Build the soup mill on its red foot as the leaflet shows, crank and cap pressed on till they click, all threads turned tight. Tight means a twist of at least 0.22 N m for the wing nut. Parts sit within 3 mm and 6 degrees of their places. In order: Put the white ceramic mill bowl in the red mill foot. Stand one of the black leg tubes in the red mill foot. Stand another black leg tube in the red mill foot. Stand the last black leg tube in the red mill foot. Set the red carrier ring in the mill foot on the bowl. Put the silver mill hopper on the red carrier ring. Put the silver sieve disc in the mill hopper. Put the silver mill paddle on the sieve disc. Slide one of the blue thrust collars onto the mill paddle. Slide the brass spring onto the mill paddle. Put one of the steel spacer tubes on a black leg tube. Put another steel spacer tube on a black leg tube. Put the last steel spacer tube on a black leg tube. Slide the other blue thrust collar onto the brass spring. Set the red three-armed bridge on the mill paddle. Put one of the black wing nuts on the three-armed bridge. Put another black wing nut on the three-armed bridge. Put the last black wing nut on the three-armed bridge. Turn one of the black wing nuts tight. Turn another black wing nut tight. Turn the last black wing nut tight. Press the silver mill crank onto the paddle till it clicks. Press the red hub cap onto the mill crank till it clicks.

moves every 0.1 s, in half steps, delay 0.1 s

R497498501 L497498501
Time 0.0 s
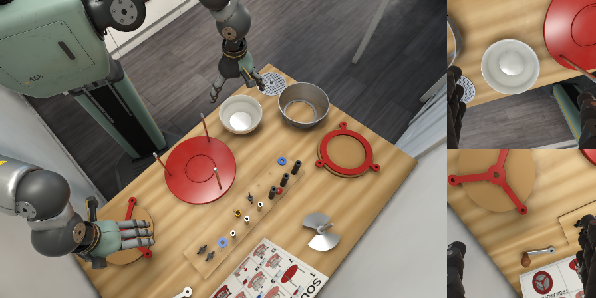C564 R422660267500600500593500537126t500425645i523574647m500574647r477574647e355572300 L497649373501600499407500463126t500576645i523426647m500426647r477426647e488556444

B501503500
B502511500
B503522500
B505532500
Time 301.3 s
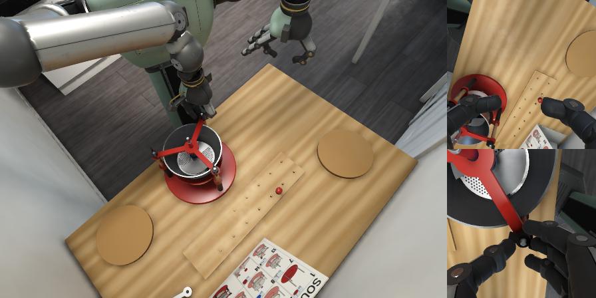C564 R470659361500600500425500566015t500485643i523511645m500518647r477510645e411558324 L529624376500600499591500459040t500529629i523398629m500472630r477398629e568552439

R497450501t500485502i500514501r500515501
R497452501
R497458501
R497476501
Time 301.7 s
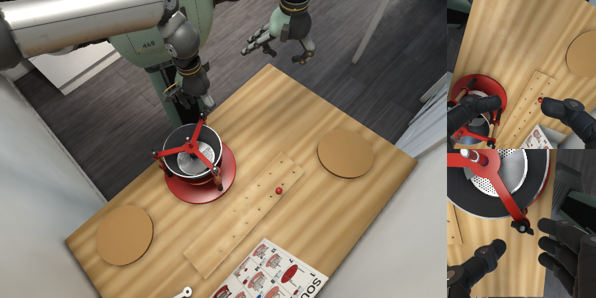C564 R470648361500600500425500566038t500472645i523528647m500528647r477528647e407553327 L529624376500600499591500459040t500529629i523398629m500472630r477398629e568552439

hold
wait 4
R497500501
hold
hold
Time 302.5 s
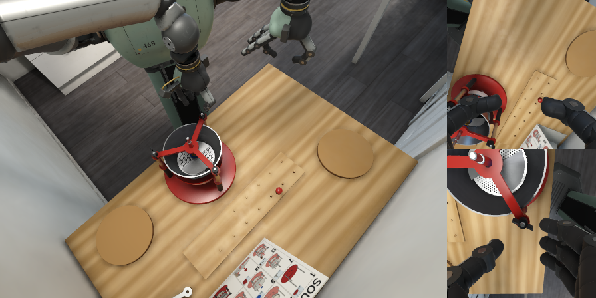C564 R470645361500600500425500566041t500470645i523529647m500529647r477529647e406552327 L529624376500600499591500459040t500529629i523398629m500472630r477398629e568552439

hold
B495500500
B484500500
B474500500
B473500500
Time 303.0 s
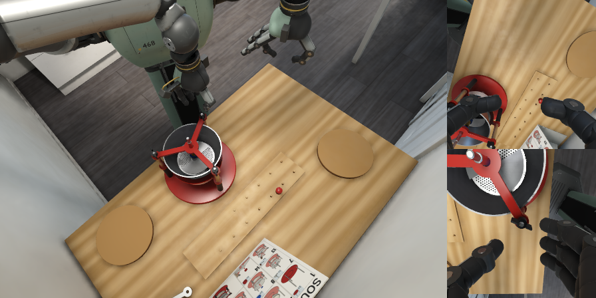C564 R469646364500600500425500566041t500470645i523529647m500529647r477529647e404552333 L528624378500600499591500459040t500529629i523398629m500472630r477398629e566553445

B484500500
hold
hold
hold
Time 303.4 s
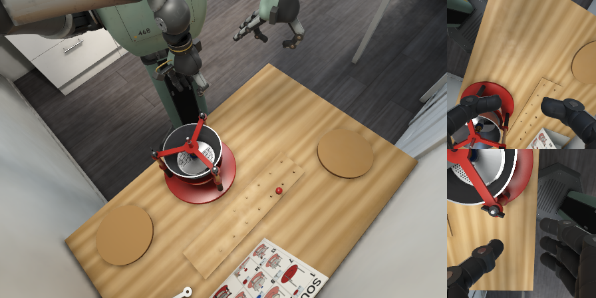C564 R465644373500600499425501566041t500470645i523529647m500529647r477529647e402552337 L524623388500600498591499459040t500529629i523398629m500472630r477398629e564552449

hold
hold
hold
hold
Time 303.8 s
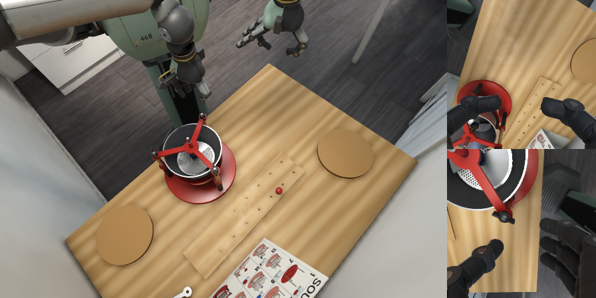C564 R466645369500600500425500566041t500470645i523529647m500529647r477529647e402552336 L525624384500600499591500459040t500529629i523398629m500472630r477398629e564552448

hold
hold
R483502480500494500500
R465504464500486500500
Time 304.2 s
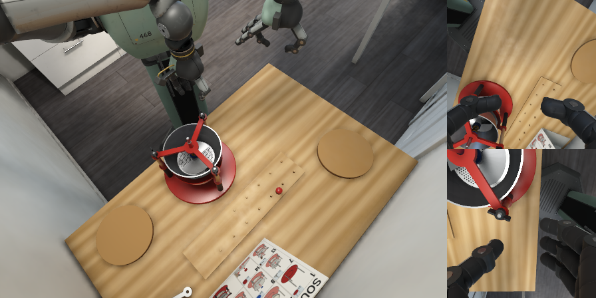C564 R466645370500600500425500566041t500470645i523529647m500529647r477529647e401552336 L525624385500600499591500459040t500529629i523398629m500472630r477398629e564552448

R447508448500480500500
R436510436500476500500
R433510426500474500500
R436512425500474500500 L497498501
